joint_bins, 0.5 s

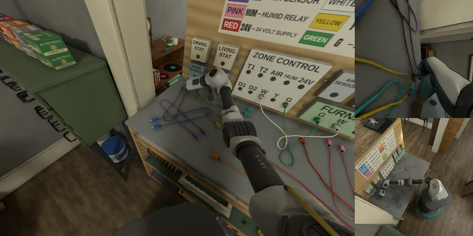R joints 65 25 40 -125 68 70, 747 -321 864, 59 -19 -79, 31 95 0, 11, tips 17 28 107, 18 66 107, 6 43 74, -10 40 66, -21 39 60. Torso joints 223. Base. Head -17 39. Camera 148 -29 1316, 64 -23 -74, -29 -96 4

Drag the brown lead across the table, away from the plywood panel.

125 127 123 131 122 122 30 128 128 128 128 128 128 128 128 128 128 128 128 128 128 128 128 128 128 128 128 128
